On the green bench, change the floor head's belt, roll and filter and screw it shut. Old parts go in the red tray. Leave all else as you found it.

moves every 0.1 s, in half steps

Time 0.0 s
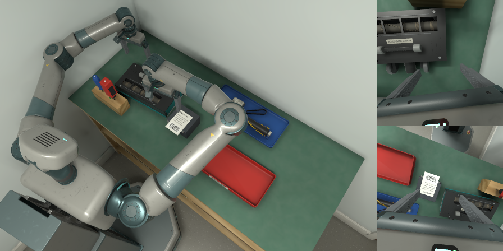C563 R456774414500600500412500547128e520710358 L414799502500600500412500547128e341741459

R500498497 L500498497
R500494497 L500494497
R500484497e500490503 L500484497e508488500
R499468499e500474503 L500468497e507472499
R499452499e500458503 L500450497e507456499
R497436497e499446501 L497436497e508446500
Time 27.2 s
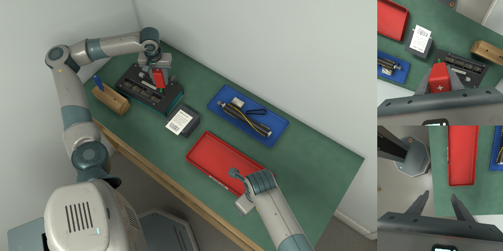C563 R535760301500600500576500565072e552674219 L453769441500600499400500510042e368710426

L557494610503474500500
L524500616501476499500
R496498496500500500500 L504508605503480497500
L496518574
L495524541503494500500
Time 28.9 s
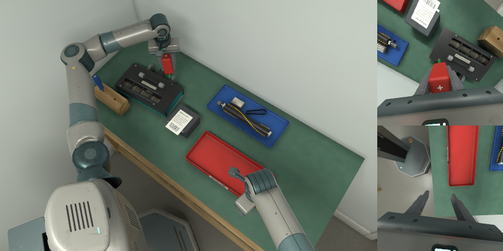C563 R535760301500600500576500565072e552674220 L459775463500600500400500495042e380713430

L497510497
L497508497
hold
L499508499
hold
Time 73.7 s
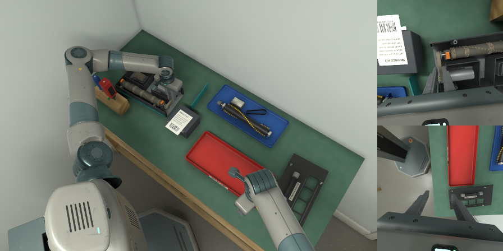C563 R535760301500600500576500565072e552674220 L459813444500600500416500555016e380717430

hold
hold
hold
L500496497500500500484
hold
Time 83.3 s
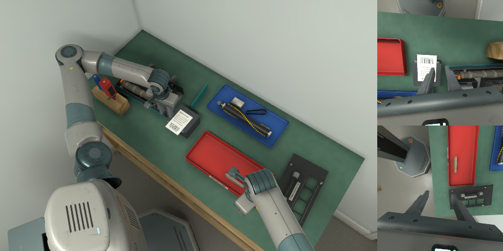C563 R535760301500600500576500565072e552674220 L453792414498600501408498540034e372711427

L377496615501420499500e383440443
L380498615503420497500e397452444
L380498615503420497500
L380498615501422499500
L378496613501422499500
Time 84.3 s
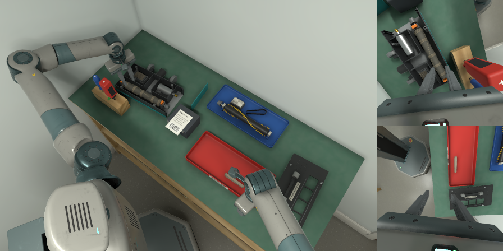C563 R535760301500600500576500565072e552674220 L405792461500600500424500435034e343696410

L410530585503442500500
L434544559501458501500
L461548532501476501500
L483538514
hold
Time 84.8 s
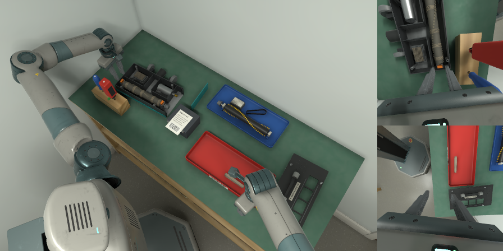C563 R535760301500600500576500565072e552674220 L392800473500600500445500416034e344698411

hold
L500500497
hold
hold
hold
hold
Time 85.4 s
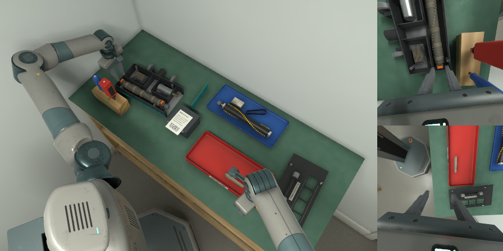C563 R535760301500600500576500565072e552674220 L392801473500600500446500416034e344699411

L500496497
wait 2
L501518496
L501540496
L501552496
L500550497
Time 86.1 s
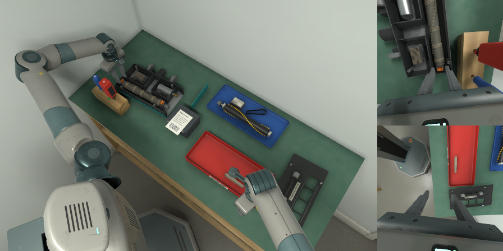C563 R535760301500600500576500565072e552674220 L393807473500600500445500416034e346700413

L500532497
hold
hold
hold
L500498497500500500466
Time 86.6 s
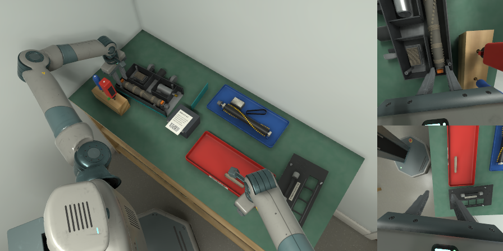C563 R535760301500600500576500565072e552674220 L393810473500600500446500416031e347701414

hold
L499498499
hold
L499496499
L499484499
L499470499
L499460496
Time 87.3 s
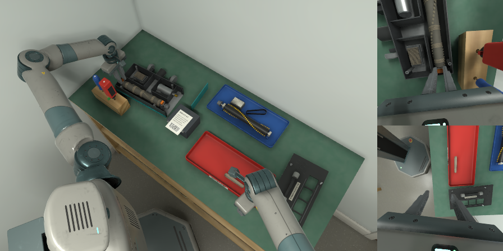C563 R535760301500600500576500565072e552674220 L393809473500600500446500416019e347700413

L499460496
hold
L497484497
hold
hold
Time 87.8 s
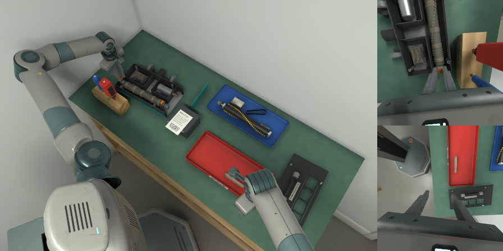C563 R535760301500600500576500565072e552674220 L393804473500600500446500416019e345699412

hold
L496478501
L489462508
L470462527e494506497
L453480540
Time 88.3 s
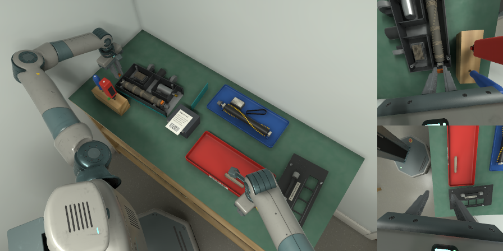C563 R535760301500600500576500565072e552674220 L390799475500600500446500416019e344698411

L449526545
L457570539
L471600525
L483606514
L493588504
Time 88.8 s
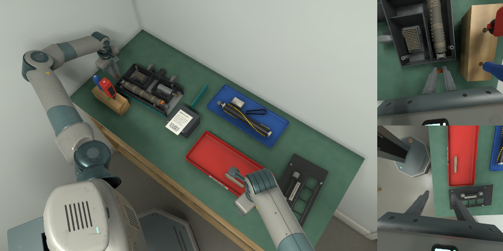C563 R535760301500600500576500565072e552674220 L384815482500600499446499416019e349704415

L496562499
L497534497
hold
hold
hold
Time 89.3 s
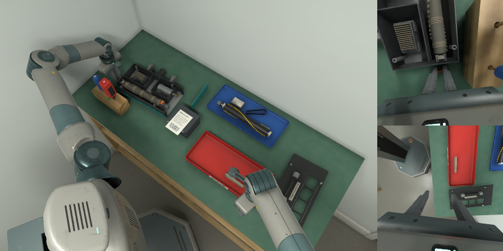C563 R535760301500600500576500565072e552674220 L383821482500600500446500416019e352706418

L499498499500500500515
hold
L499498499
hold
L500494497
L500478497
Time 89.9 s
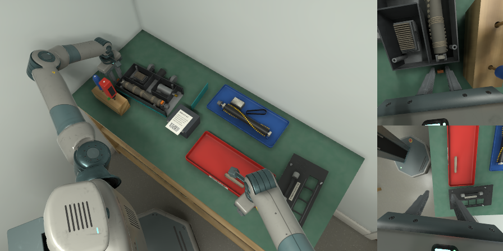C563 R535760301500600500576500565072e552674220 L383821482500600500445500416034e352706418

L500456497
L507422490
L523398480e466474474
L553394460
L581404440
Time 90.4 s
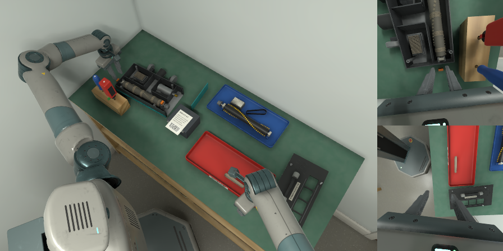C563 R535760301500600500576500565072e552674220 L388805479500600500446500416034e347702414

L607430421
L623454411
L631476405
L634490403e532512524
L634496403e542524532
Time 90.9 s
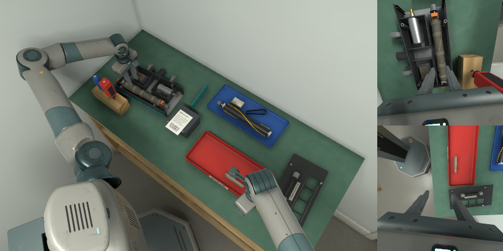C563 R535760301500600500576500565072e552674220 L413798461499600500446500416034e348699414

L636496401e549532536
L634496403
L630498407
L616500415
L597504428
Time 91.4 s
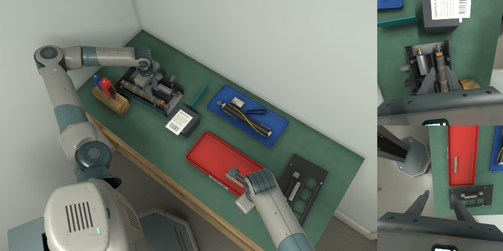C563 R535760301500600500576500565072e552674220 L439798443499600500446500416034e359705422

L569510447
L543516467
L521514482
hold
L501502496
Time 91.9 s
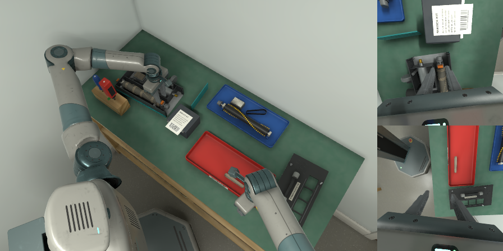C563 R535760301500600500576500565072e552674220 L447801438500600500446500416034e366709425

hold
hold
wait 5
L497518497
L497540497
L497554497
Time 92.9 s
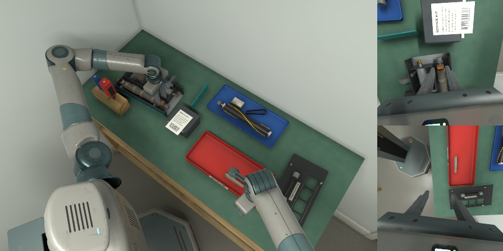C563 R535760301500600500576500565072e552674220 L447804438500600500446500416034e367709425

L497550497501502499500
L497532497
L497516497
hold
hold
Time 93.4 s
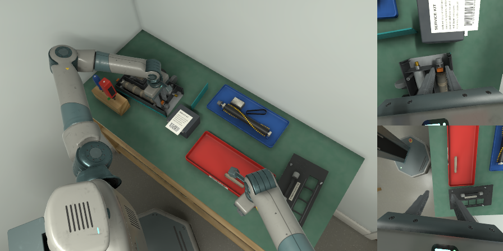C563 R535760301500600500576500565072e552674220 L446810438500600500445501417034e368710426

hold
L500498497500500500466
hold
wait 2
L499490499
L499474499
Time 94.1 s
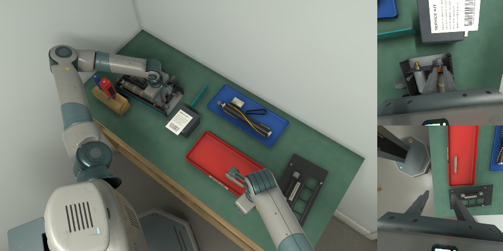C563 R535760301500600500576500565072e552674220 L446810438500600500445500417019e368710426

L499462499
L497460497
L497468497
hold
L500488497
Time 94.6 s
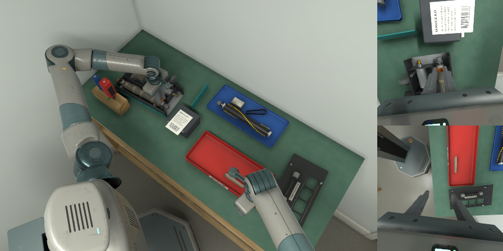C563 R535760301500600500576500565072e552674220 L446804438500600500445501417019e366709425

hold
hold
hold
L496482493
L489468486
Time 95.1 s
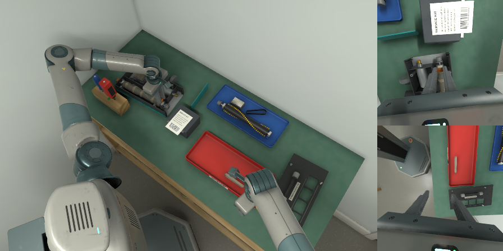C563 R535760301500600500576500565072e552674220 L446803438500600500445500417019e366708425

L471460461
L451466436e454478475
L435488416499498501500e440474470
L428516409
L437556419
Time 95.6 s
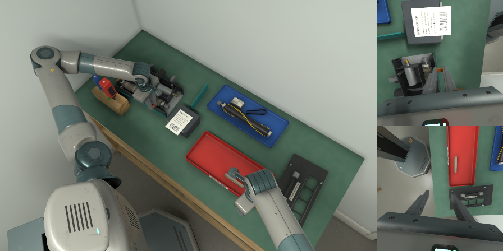C563 R535760301500600500576500565072e552674220 L436800425500600501445501416019e357704420

L453588437
L471600461
L485596479
L493576490
L497554494
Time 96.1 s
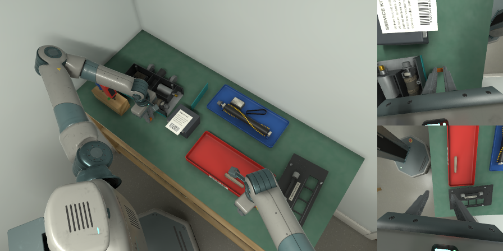C563 R535760301500600500576500565072e552674220 L431818418500600499446499416019e359705422

L499530496
L497512497
hold
hold
L499498499500500500515
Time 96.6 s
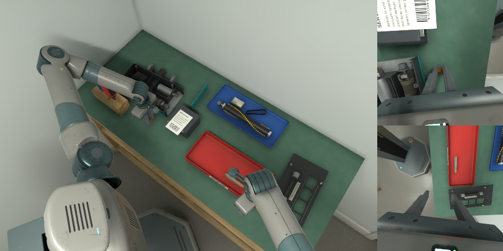C563 R535760301500600500576500565072e552674220 L431821418500600500446500416019e361706422

hold
hold
hold
L500494497
L500478497
L500454500
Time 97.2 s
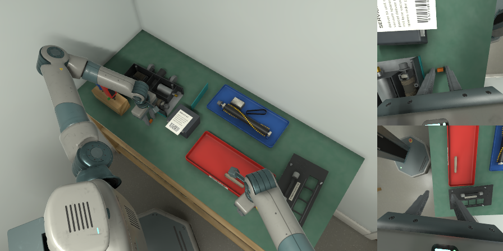C563 R535760301500600500576500565072e552674220 L431820418500600500446500416034e360706422

L497420508e463480480
L490396524500500500516
L481392558
L471408593
L465438624
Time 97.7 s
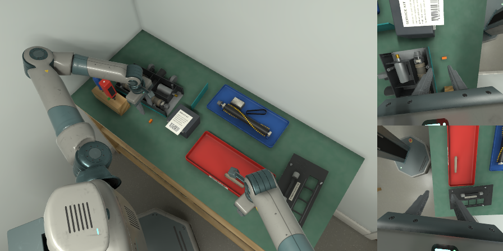C563 R535760301500600500576500565072e552674220 L428802428500600500445500416050e352700417

L462466641e486498491
L463488634
L466500617
L474510582
L484516552
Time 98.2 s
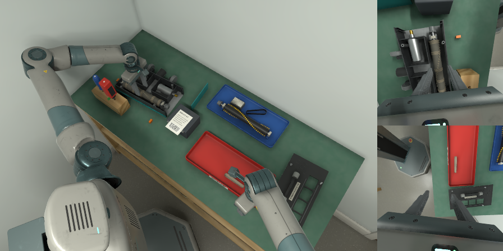C563 R535760301500600500576500565072e552674220 L422800452500600499445499416050e351700416

L491514523
L496508510
hold
hold
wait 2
L499516496
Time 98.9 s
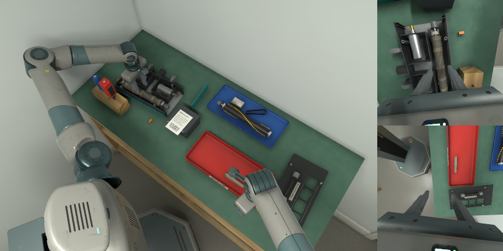C563 R535760301500600500576500565072e552674220 L421802455500600499446499416050e352701417

L499536496501500499500
L499560496
L499572499
L499568499
L499554499
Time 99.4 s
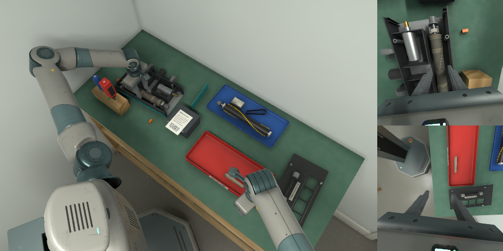C563 R535760301500600500576500565072e552674220 L421813455500600500445500416050e356703419

hold
L499514496
hold
hold
hold
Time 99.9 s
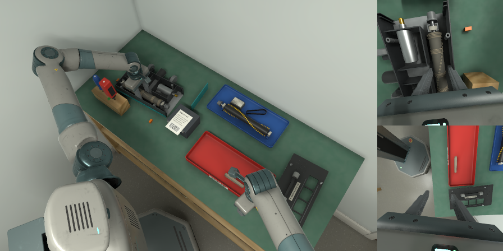C563 R535760301500600500576500565072e552674220 L421817454500600500446500416050e357704420

L499496499500500500460
L499496499500500500460
L499496499500500500460
L500496497503500500490
L500494497503500500490
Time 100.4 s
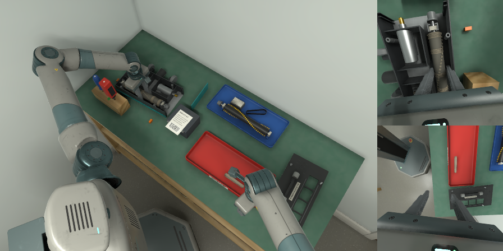C563 R535760301500600500576500565072e552674220 L421817454500600500445500416041e357704420

L500478497500500500490
L499458499500500500500
L499438499e479490487
L497426497e478488486
L499430496e479496487
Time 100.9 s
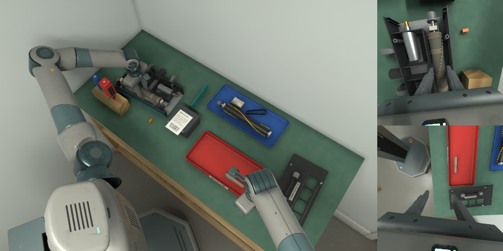C563 R535760301500600500576500565072e552674220 L421810455500600500445501416041e354702419

L499442496e485494490
L500464497
hold
hold
L499494499
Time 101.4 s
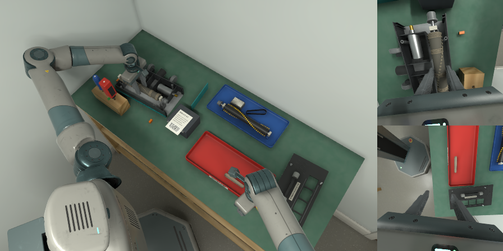C563 R535760301500600500576500565072e552674220 L421803454500600500445500416041e352701417

hold
hold
L501474496500502500500
L507452490500506500500
L530432471500526500500
L556428446500548500500
